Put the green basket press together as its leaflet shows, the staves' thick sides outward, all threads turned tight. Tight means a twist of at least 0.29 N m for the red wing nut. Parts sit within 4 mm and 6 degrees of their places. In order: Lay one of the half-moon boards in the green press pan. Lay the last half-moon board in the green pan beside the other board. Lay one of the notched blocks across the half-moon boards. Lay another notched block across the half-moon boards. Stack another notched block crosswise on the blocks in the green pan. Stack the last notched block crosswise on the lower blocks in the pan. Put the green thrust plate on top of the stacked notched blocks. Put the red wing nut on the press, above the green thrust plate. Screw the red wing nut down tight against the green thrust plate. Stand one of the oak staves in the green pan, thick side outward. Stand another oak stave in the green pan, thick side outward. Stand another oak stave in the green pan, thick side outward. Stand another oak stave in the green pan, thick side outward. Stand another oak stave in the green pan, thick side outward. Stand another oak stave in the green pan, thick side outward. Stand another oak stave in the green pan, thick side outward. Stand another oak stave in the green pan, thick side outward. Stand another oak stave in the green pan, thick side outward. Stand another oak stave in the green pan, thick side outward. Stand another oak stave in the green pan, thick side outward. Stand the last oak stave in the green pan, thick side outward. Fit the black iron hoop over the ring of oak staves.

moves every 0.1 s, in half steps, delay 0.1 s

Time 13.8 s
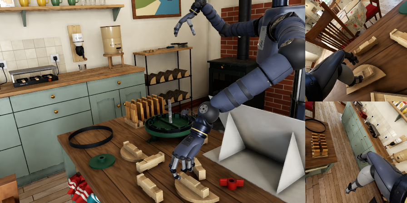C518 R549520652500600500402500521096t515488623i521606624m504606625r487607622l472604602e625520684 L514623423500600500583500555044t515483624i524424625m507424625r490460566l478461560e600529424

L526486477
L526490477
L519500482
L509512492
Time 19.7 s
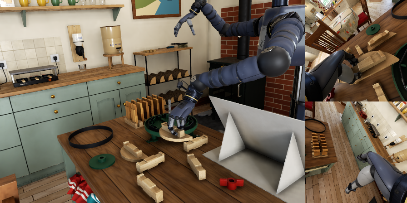C518 R549520652500600500402500521096t515488623i521606624m504606625r487607622l472604602e626520684 L514610484497600505583500556020t515471624i524436625m506436625r490458556l478458551e584539437

L485494608502502502500e447530565
L485494608e448526570
L485494606502500502500e450524574
L486496600502500502500e455522575
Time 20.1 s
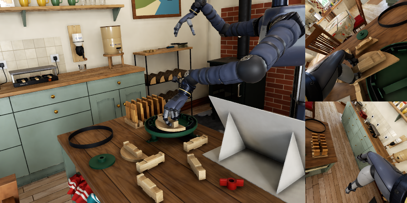C518 R549520652500600500402500521096t515488623i521606624m504606625r487607622l472604602e626520684 L510609507497600506583500555020t515471624i524436625m506436625r490458556l478458551e572545452

L486498590502500502500
L491508563
L496518531
L500516510
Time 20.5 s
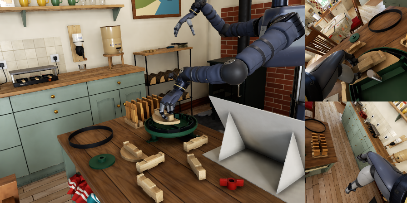C518 R549520652500600500402500521096t515488623i521606624m504606625r487607622l472604602e625520684 L508610523496600507583500556020t515471624i524436625m506436625r490458556l478458551e567549463

L500506502
hold
L502500500500500502500
Li497517494m499514495r500499499
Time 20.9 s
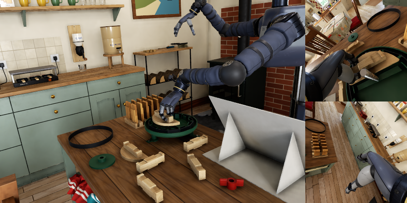C518 R549520652500600500402500521096t515488623i521606624m504606625r487607622l472604602e625520684 L507612524496600507583500556020t515471624i524436625m506436625r490458556l478458551e567550464

hold
hold
L502510502498500500500
L503522506496500499500
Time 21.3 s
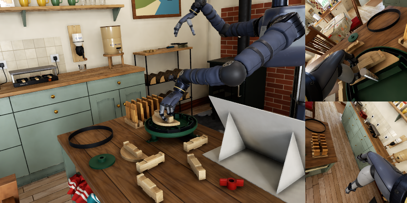C518 R549520652500600500402500521096t515488623i521606624m504606625r487607622l472604602e625520684 L508612524495600507583500556020t515471624i524436625m506436625r490457556l478458551e567550464

L503530508
L501530504
L500526500
L502518500
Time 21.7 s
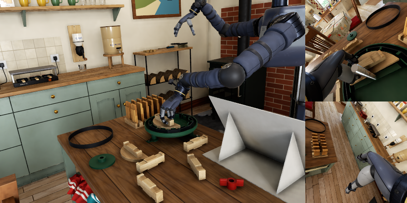C518 R549520652500600500402500521096t515488623i521606624m504606625r487607622l472604602e625520684 L508619525496600504583501556020t515471624i524436625m506436625r490457556l478458551e567553467

L504510501
L504506501
hold
hold
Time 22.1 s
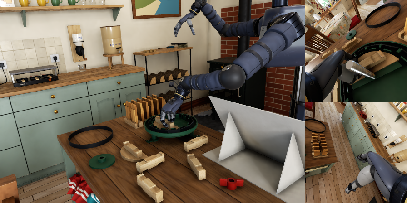C518 R549520652500600500402500521096t515488623i521606624m504606625r487607622l472604602e625520684 L508621525496600505583501556020t515471624i524436625m506436625r490457556l478458551e568554467

Lt502476492i498513496m500511496
L502498502t501492498i499504499m500504499
L502496502t500501500i500499500m500499500
L500496502t500502500i500498500m500498500
L500496502t500503500i500497500m500497500
Lt500504500i500497500m500497500
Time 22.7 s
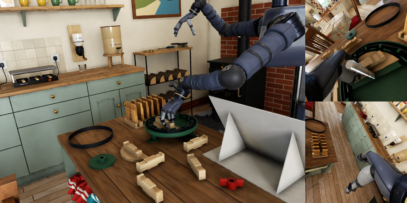C518 R549520652500600500402500521096t515488623i521606624m504606625r487607622l472604602e625520684 L508621525496600505583501556025t515473624i524433626m506433625r490457556l478458551e568554467

Lt500509500i500492500m500491500r500502504l501502503
Lm500493500r500501503l500501503
Lr500502507l501502506
Lr500501504l500501503
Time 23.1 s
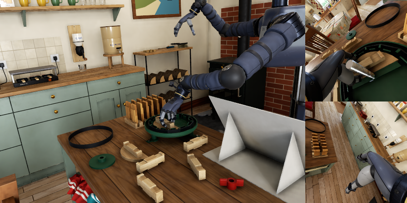C518 R550520652500600500402500521096t515488623i521606624m504606625r487607622l472604602e625520684 L508621526496600505583501556041t515481624i524425626m506425626r490459560l478460554e568554467

L500496498
L502480500r500500502l500500502e495486497
L504464501r500500502e493480493
L523460504r500500502
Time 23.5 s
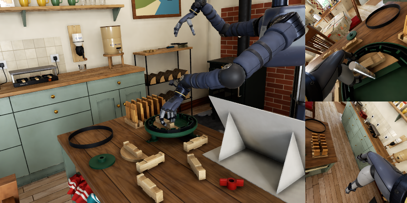C518 R549520652500600500402500521096t515488623i521606624m504606625r487607622l472604602e626520684 L509617526496600505583501556042t515482624i524425626m506425626r490460564l478460558e567552466

L548464506r500500502l501500502
L573466509r500500502
L587468511
L592470512e506500489
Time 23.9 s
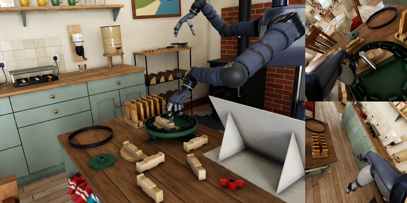C518 R550520652500600500402500521096t515488623i521606624m504606625r487607622l472604602e626520684 L523609528495600505583501556042t515482624i524425626m506425626r490460566l479460559e569551462

L586472513
L567478510
L546486506
L523494502
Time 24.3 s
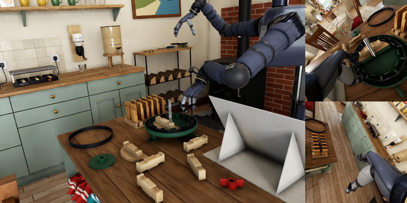C518 R550520652500600500402500521096t515488623i521606624m504606625r487607622l472604602e626520684 L537604530495600505583501556042t515482624i524425626m506425626r490460566l479460560e570552461

hold
hold
hold
B500500495
B500500482
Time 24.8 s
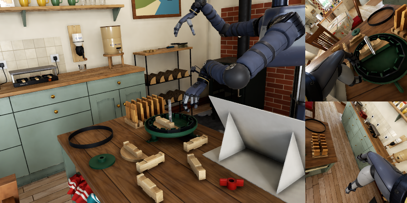C518 R550520652500600500402500521096t515488623i521606624m504606625r487607622l472604602e626520684 L538604530496600505583501556042t515482624i524425626m506425626r490460566l479460560e569552462

R502500502 L500500502 B500500463
B500500448
L503498506498502500500 B500500440
R503500506 B500500441
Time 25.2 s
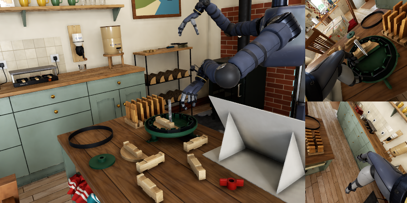C518 R562520664500600500406500533096t515488623i521606624m504606625r487607622l472604602e645520688 L536604545497600505589501545042t515482624i524425626m506425626r490460566l479460560e558552476

L500500502500500500500 B500500450
R499498496 L500500498 B500500466
R497498492 B500500485
R495500493 L497500494
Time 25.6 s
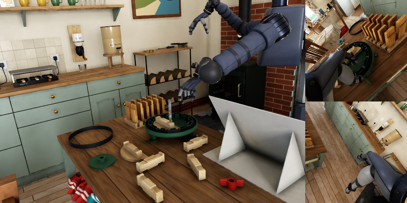C518 R579520677500600499411500545096t515488623i521606624m504606625r487607622l472604602e660520689 L537604562497600505594501533042t515482624i524425626m506425626r490460566l479460560e551552488

hold
hold
L502500500
hold
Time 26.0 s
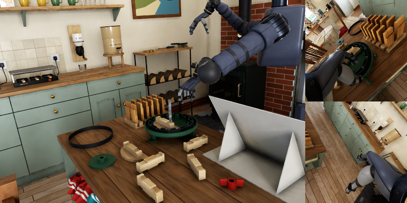C518 R578520676500600500411500545096t515488623i521606624m504606625r487607622l472604602e660520689 L537604561497600505594501533042t515482624i524425626m506425626r490460566l479460560e551552487

hold
hold
L505500473500498500500i500499500m500499500
L510500445500496500500
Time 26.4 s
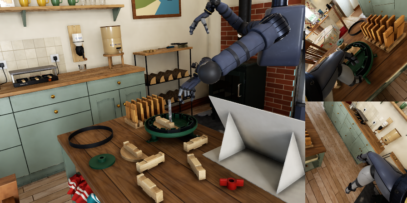C518 R578520676500600500411500545096t515488623i521606624m504606625r487607622l472604602e660520689 L537604561497600505594501533042t515482624i524425626m506425626r490460566l479460560e551552485

L512500419500496500500
L506502401498494498500
L487508395498492498500e530462405
L465512399498492498500e530450409
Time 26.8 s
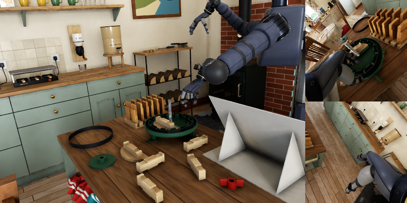C518 R578520676500600500411500545096t515488623i521606624m504606625r487607622l472604602e660520689 L539604542497600504593501537043t515482624i524424626m506424626r490460566l479460560e557547467

L446516404498492498500
L437516410498494498500
L432518415498494500500
L428518418498494500500
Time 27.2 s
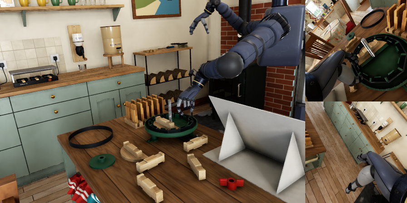C518 R578520676500600500411500545096t515488623i521606624m504606625r487607622l472604602e660520689 L528608522498600503591500542043t515482624i524424626m506424626r490460566l479460560e564538453

L425518420500492500500
L421516423500492500500
L420518427498494498500
L415518432498494500500e498490498
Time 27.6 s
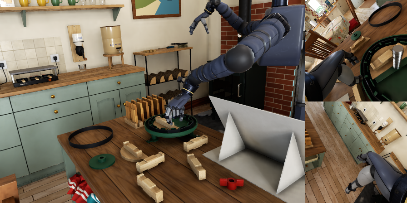C518 R578520676500600500411500545096t515488623i521606624m504606625r487607622l472604602e660520689 L511612505499600502589500547043t515482624i524424626m506424626r490460566l479460560e568533448

L408518441498492500500
L402516451498492500500
L401518457498494500500
L399518459500494500500
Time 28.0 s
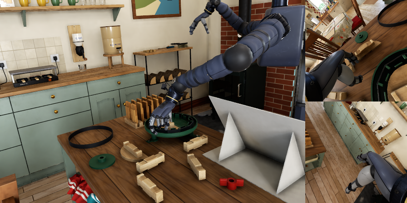C518 R578520676500600500411500545096t515488623i521606624m504606625r487607622l472604602e660520689 L491616492500600501586500551043t515482624i524424626m506424626r490460566l479460560e564535452

L404520463500494500500
L410520465498494500500
L437522475
L465526488498498502500
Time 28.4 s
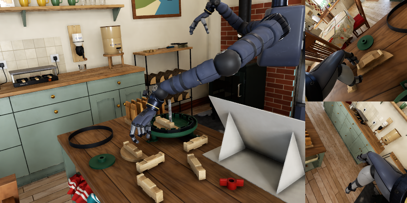C518 R578520676500600500411500545096t515488623i521606624m504606625r487607622l472604602e660520689 L472620483501600501584499555043t515482624i524424626m506424626r490460566l479460560e558541462

L487520496
hold
hold
L500500502
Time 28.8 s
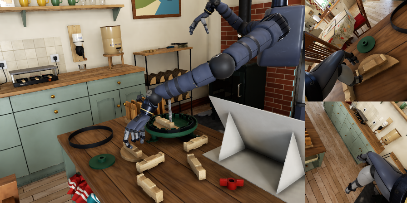C518 R578520676500600500411500545096t515488623i521606624m504606625r487607622l472604602e660520689 L469624482500600500584500555043t515482624i524424626m506424626r490460566l479460560e557542464

hold
hold
L498522500500498500500
L498542502e491518526
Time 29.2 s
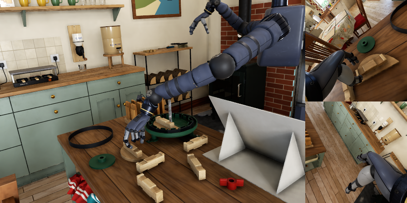C518 R578520676500600500411500545096t515488623i521606624m504606625r487607622l472604602e660520689 L469624482500600500583500555043t515482624i524424626m506424626r490460566l479460560e556543465

L498548502
L498540500
L502524500
L502508500
